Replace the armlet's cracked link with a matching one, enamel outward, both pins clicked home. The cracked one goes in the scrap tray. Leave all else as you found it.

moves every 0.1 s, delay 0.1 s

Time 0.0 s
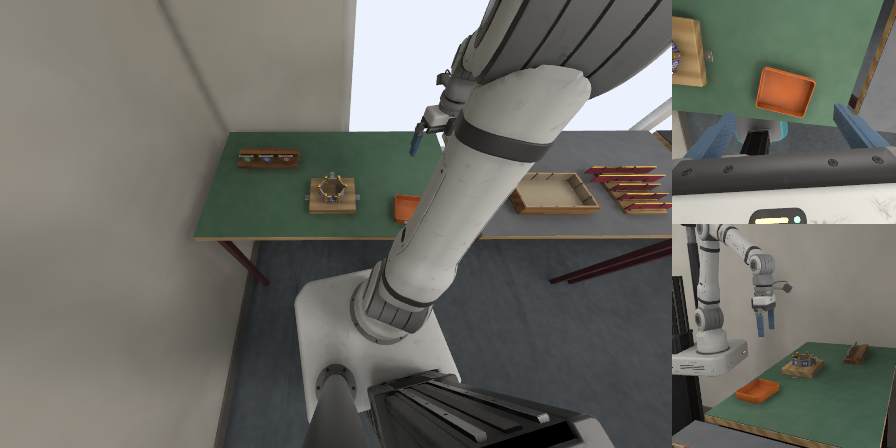C560 R572614380500600501598500522110e542514302

hold
B504500500
B514500500
B523500500
B526500500
B521500500
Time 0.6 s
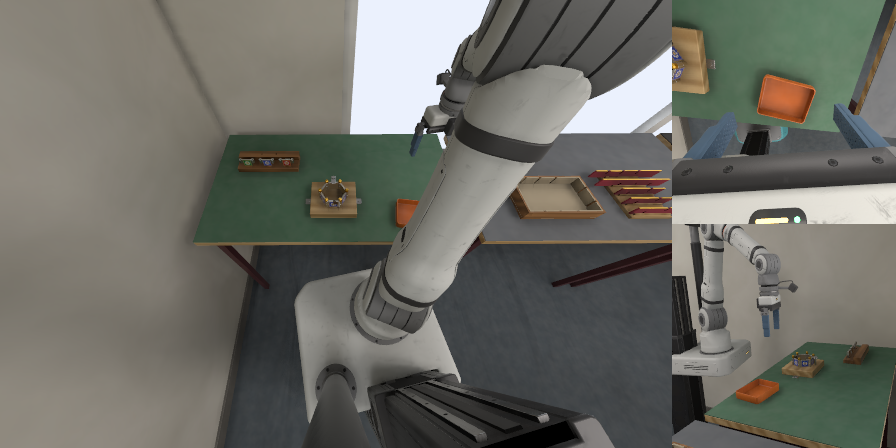C560 R572614380500600500598500522110e543514300

hold
hold
hold
hold
hold
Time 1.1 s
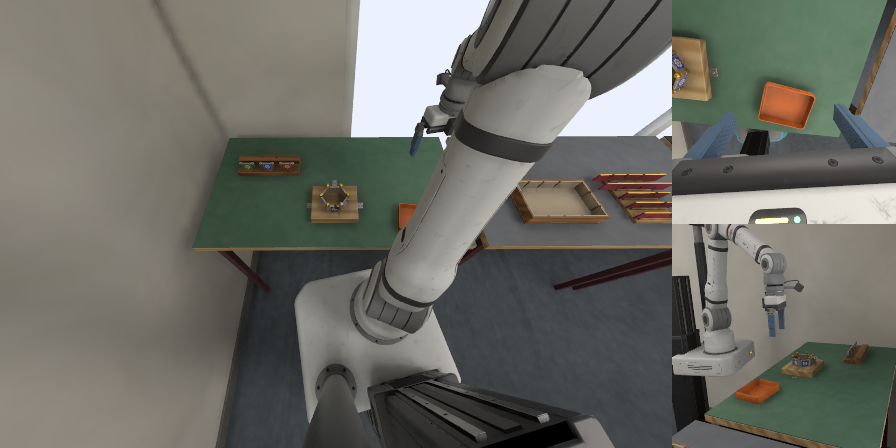C560 R572614380500600501598500522110e542514302

hold
R494501498500500500460
R486503496500500500460
R472507493500500500460
R460509490500500500460
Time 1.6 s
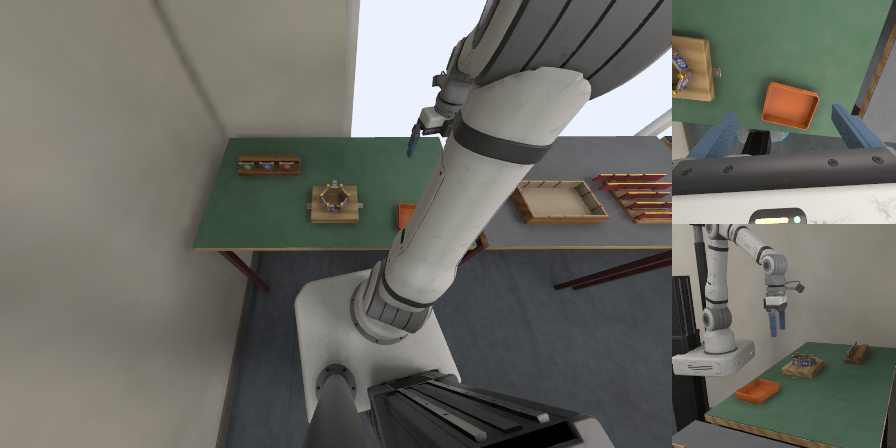C560 R568615379500600500598500522101e541514301

R451511488500500500460
R447512486500500500460
R445513486500500500460
R445513486500500501460
R445514486500500501465
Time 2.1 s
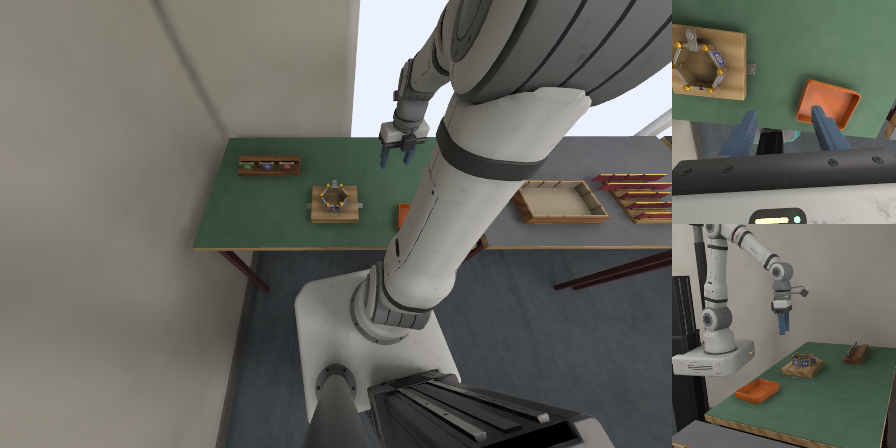C560 R542621372501600500598499522056e535512295

R446515486
R448520487
R451526488
R458536490
R466543492
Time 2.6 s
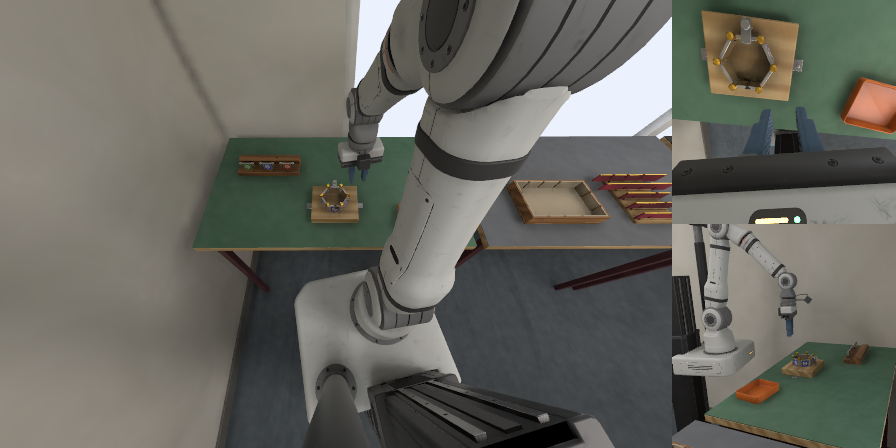C560 R516631365501600501598499522026e530512295

R478547494
R487546496
R495535498
R498522500
R500510500
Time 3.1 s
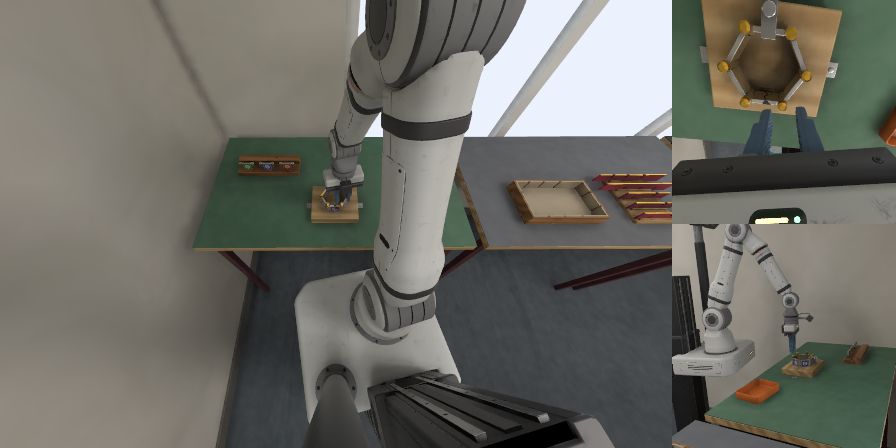C560 R508652363500600500598500522026e523517311

R500504499
hold
hold
R499504500499500500500
R498508500
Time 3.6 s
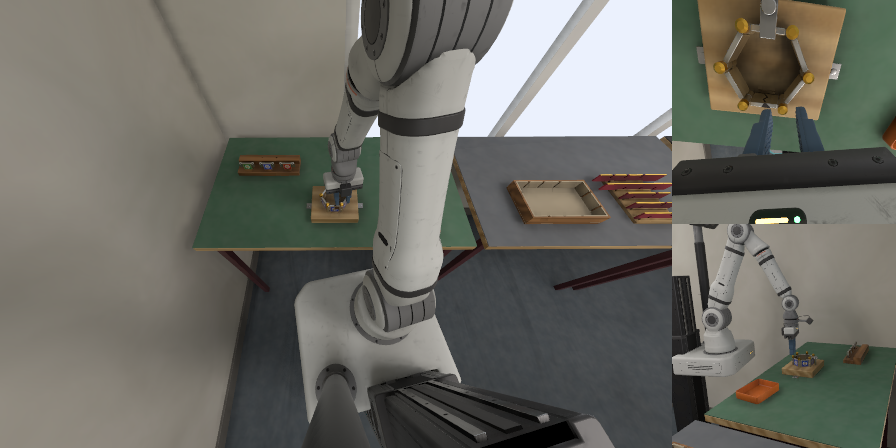C560 R507654363500600500598500522026e522518314

R498511500
R499510500
R500507500
hold
hold
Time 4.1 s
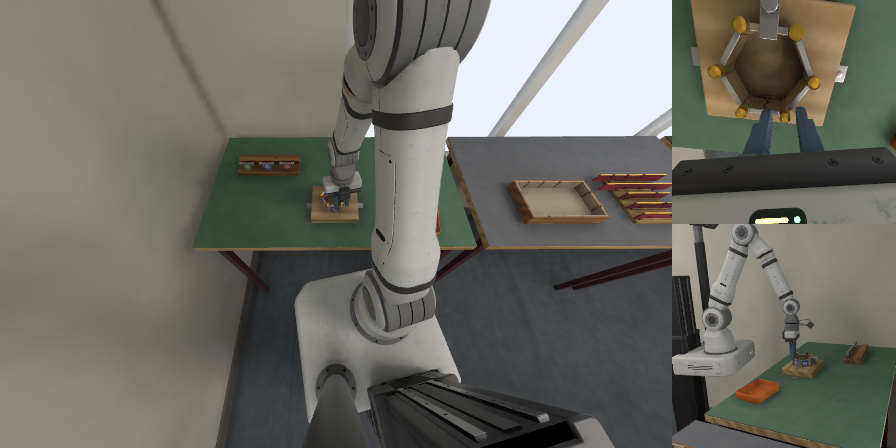C560 R507659363500600500598500522026e521520318

R501499499500500500474
hold
hold
hold
hold
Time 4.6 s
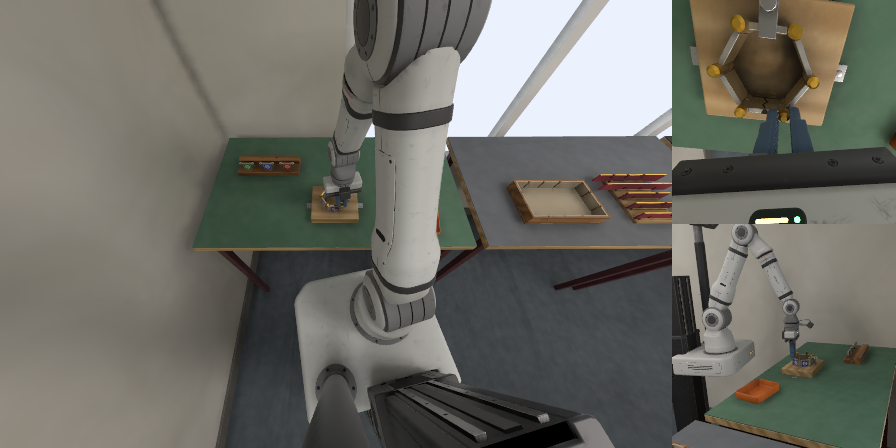C560 R507659363500600500598500522012e521520318

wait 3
R500495500
R500489500
R500477500
R499465501
R494460506
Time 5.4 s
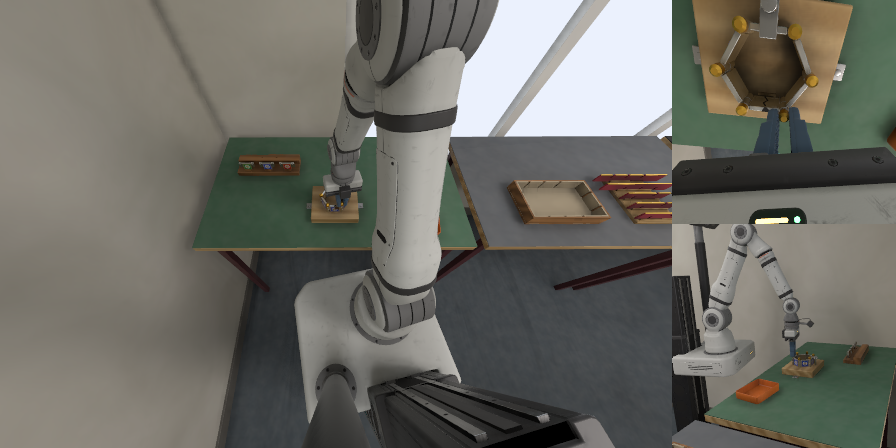C560 R507656363500600499598500522011e522519315

R488465512
R477479523
R467491533
R460499539
R457501541
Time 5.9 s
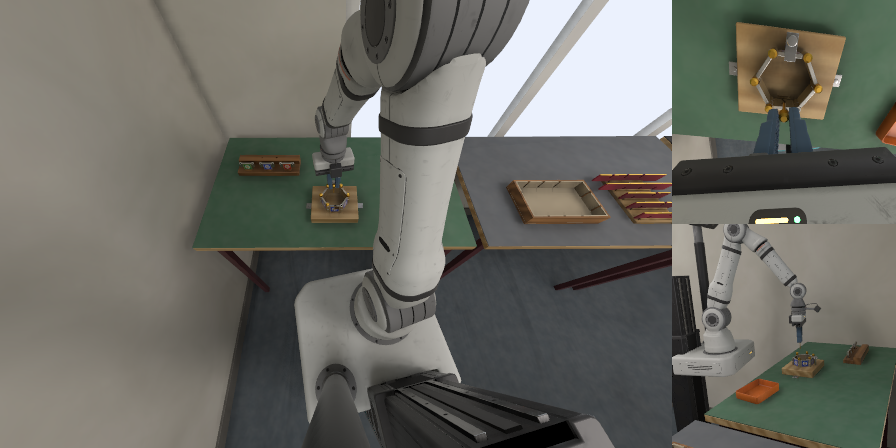C560 R498641372500600499598500522011e521517311

R457502541
R458502541
R458502542
R458501542
R458501541
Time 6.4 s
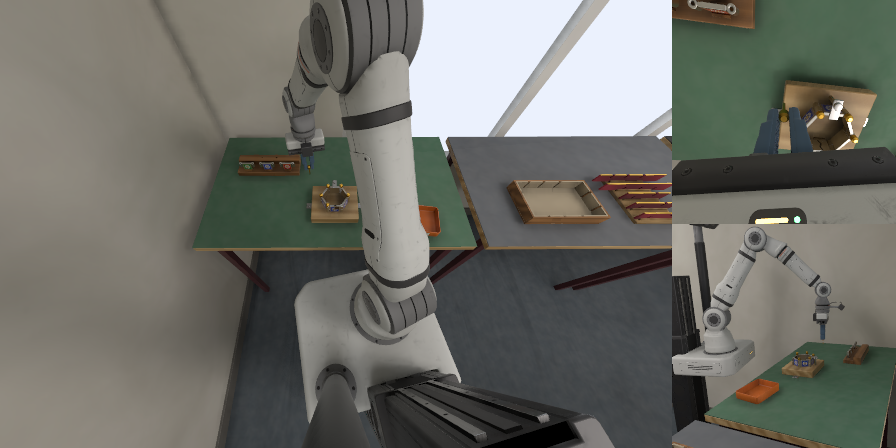C560 R476642392500600499598500522011e509527326

R458501541
R457501541
R457501542
R458502541
R460504540
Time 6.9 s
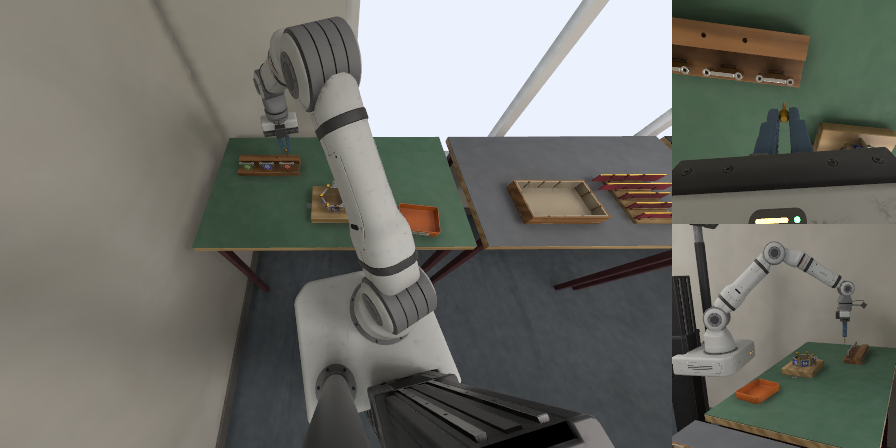C560 R454642413500600499598500522011e496543341

R466512533
R475521525
R486522514
R495517506
R499509501501500500500
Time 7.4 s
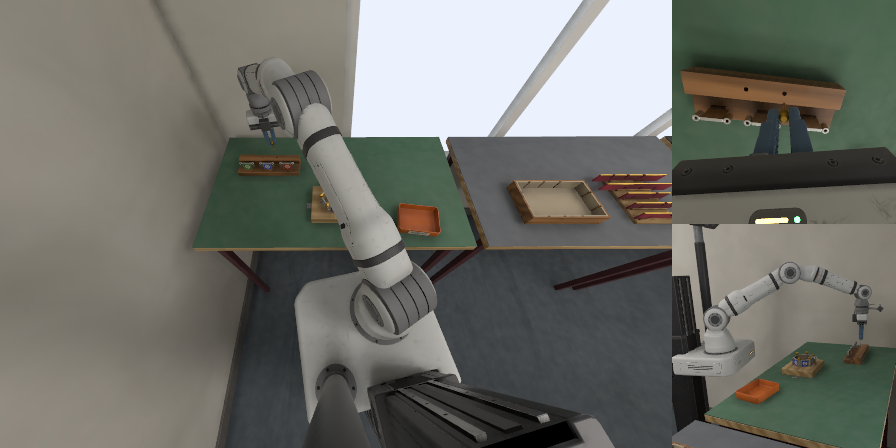C560 R439650427500600499598500522011e486564352

hold
hold
hold
hold
hold
R502509498
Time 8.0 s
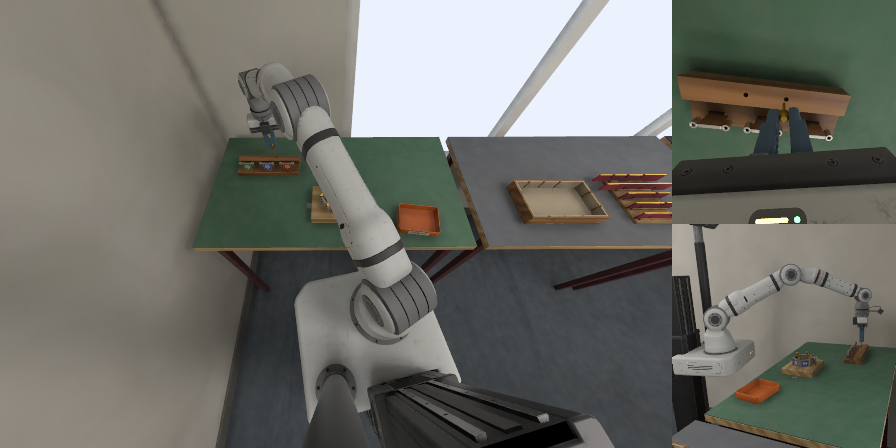C560 R439652428500600500598500522011e486566353

R504518497
R503524497
R501523499
R500522500
R500518500
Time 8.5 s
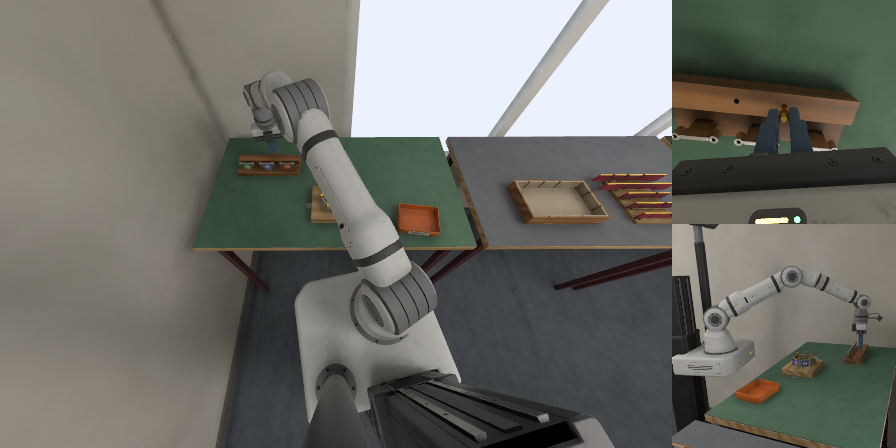C560 R440662427500600500598500522011e485568354

R500510500
hold
hold
R501500500500500500515
hold
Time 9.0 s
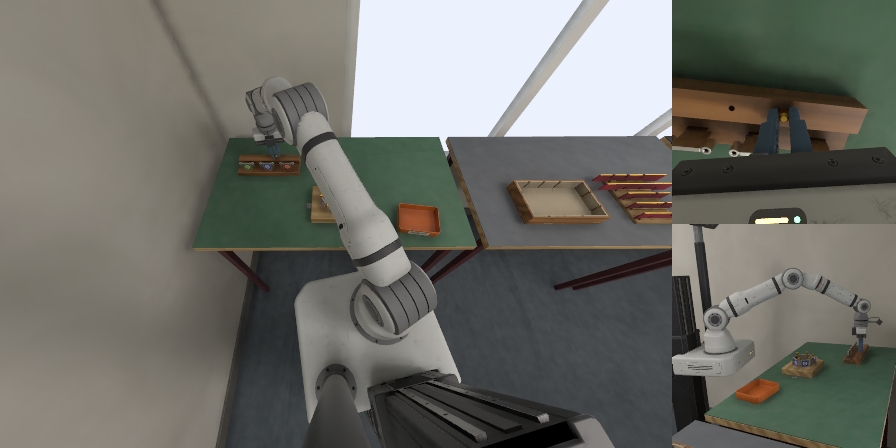C560 R440665427500600500598500522011e485570355

hold
hold
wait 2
R500494500
R500486499
R503474496
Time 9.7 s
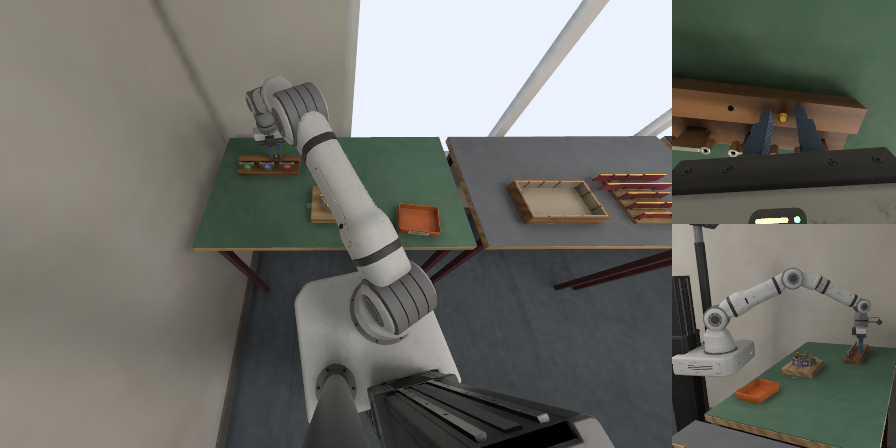C560 R440665427500600500598500522026e485570355

R508467490
R518469479
R527479468
R533488460
R536494457
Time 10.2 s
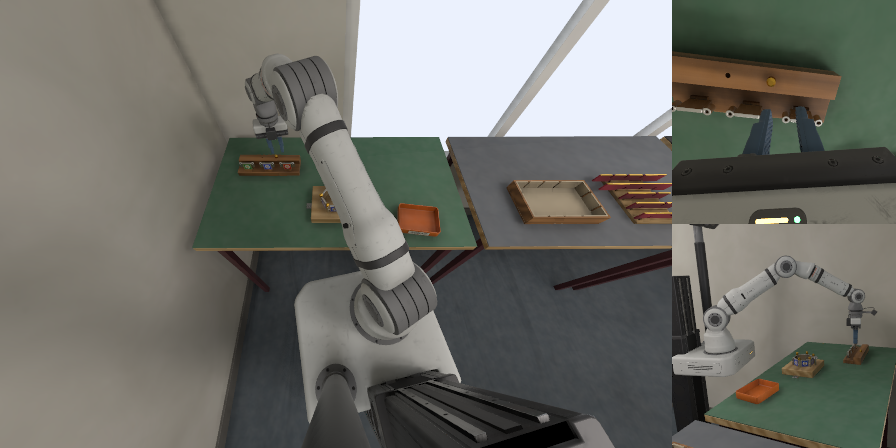C560 R446652420500600500598500522026e490554348

R537496456
R537497455
R537496455
R537497455
R537497456
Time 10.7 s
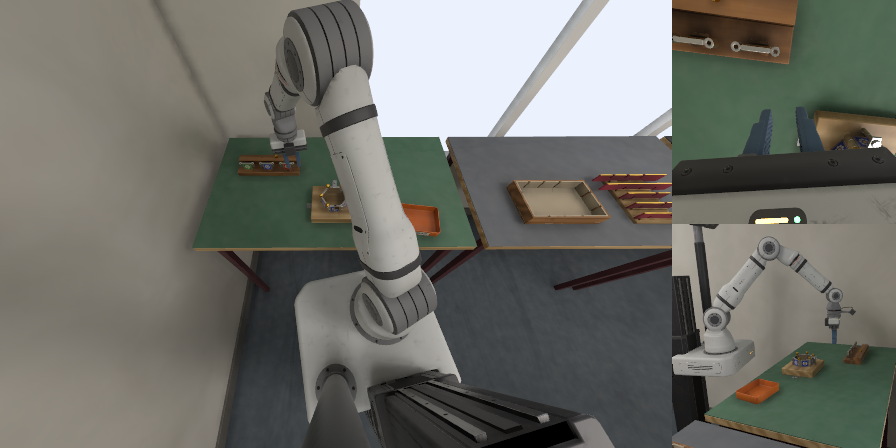C560 R465650398500600500598500522026e501534334

R537497456
R537496456
R537497456
R534498458
R531502462
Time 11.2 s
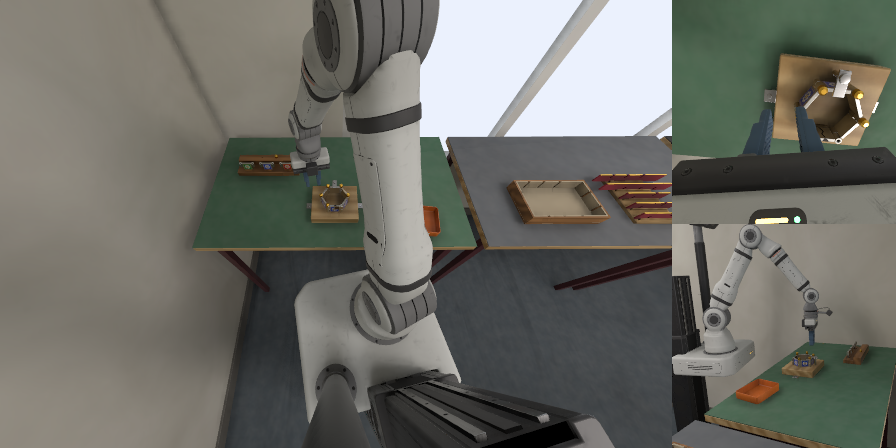C560 R484648375500600500598500522026e512522319

R523513472
R515524483
R507526493
R502520498
R500510499
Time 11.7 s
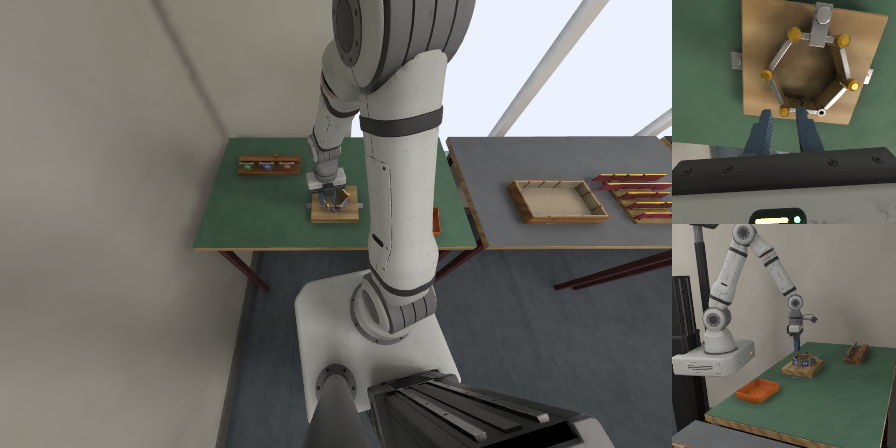C560 R495656363500600500598500522026e516520316

hold
R500500500
hold
R500500501500500500474
hold
hold
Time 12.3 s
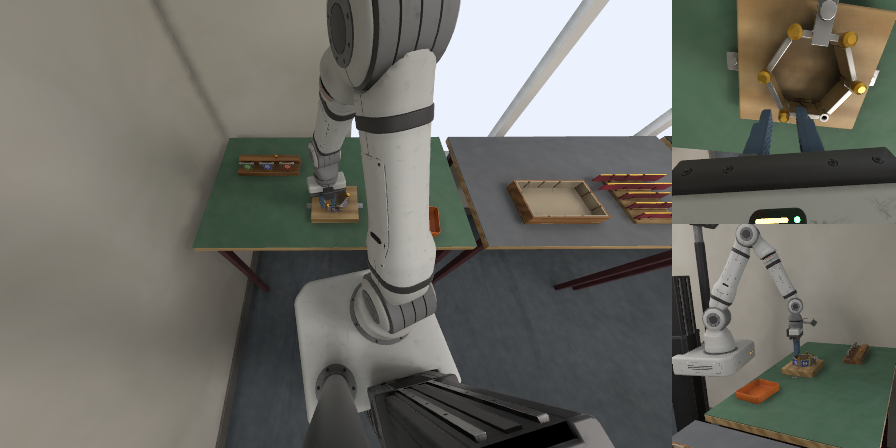C560 R495659363500600500598500522026e515521318

hold
hold
hold
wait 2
R500495500
R500488500
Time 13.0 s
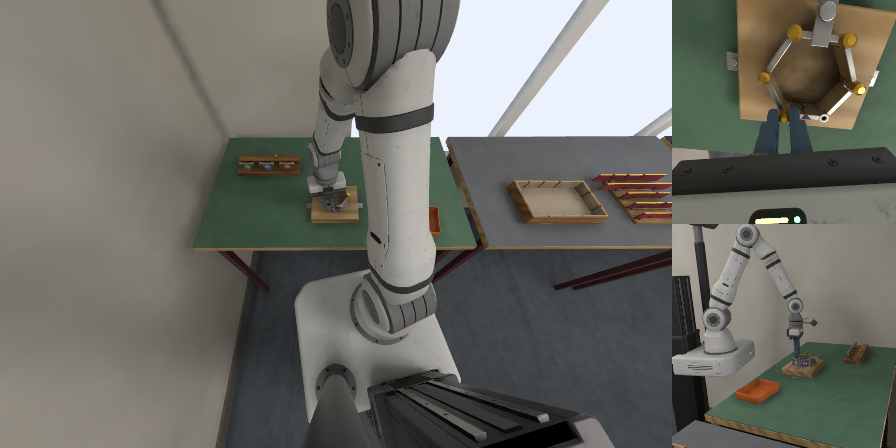C560 R495659363500600500598500522011e515521318

R500476500
R499465501
R495460505
R488466511
R476479523
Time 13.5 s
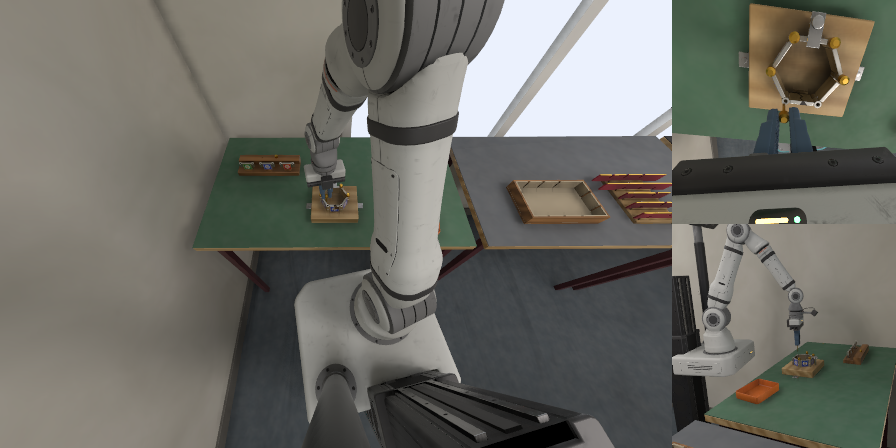C560 R493645365500600500598500522011e518517310

R466491532
R459499539
R457501541
R456502541
R456502541
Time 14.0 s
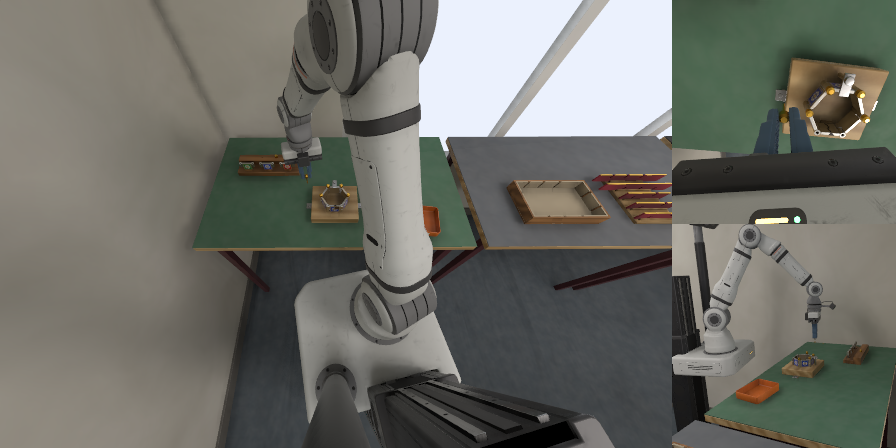C560 R475641382501600499598499522011e510522318

R456502541
R457501541
R457501540
R456501541
R456501541
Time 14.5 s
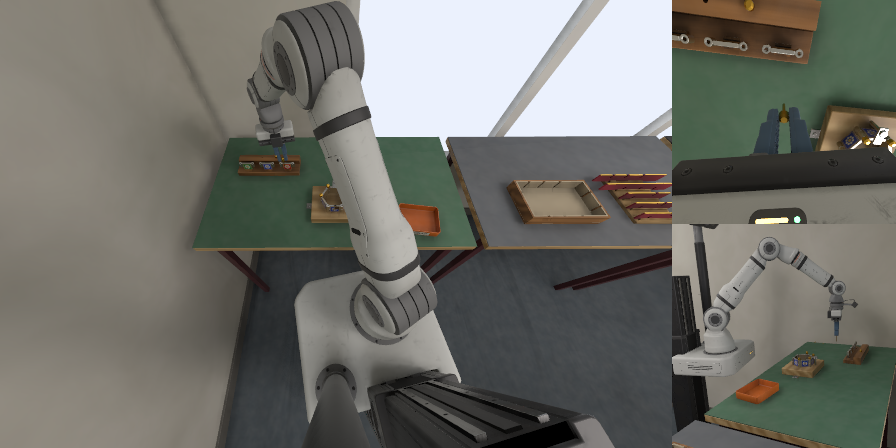C560 R452642402501600499598500522011e497536333

R456502541
R457502541
R458503540
R465511534
R473519525
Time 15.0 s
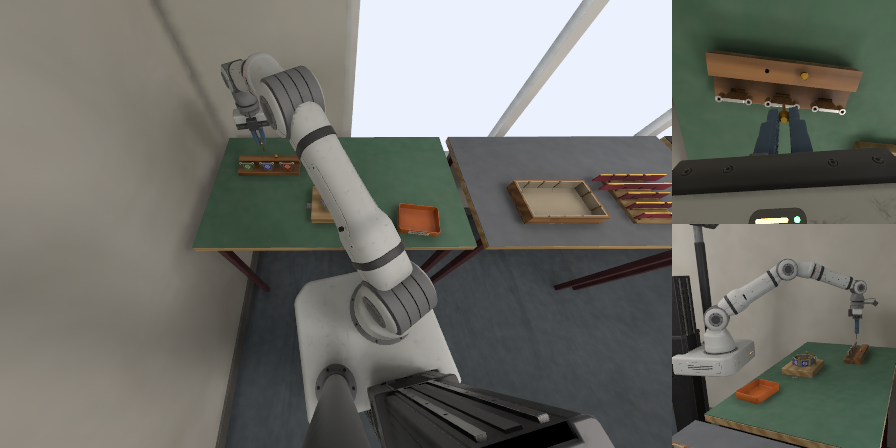C560 R430643422501600499598500522011e484560348

R485521514
R494517506
R499510502
hold
hold
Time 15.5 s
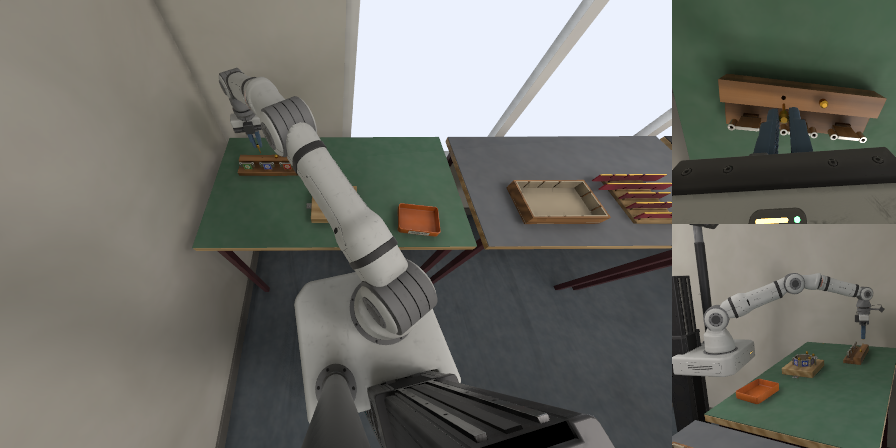C560 R425652427500600500598500522011e478576354

hold
hold
hold
R500509499
R500519499
R500525499
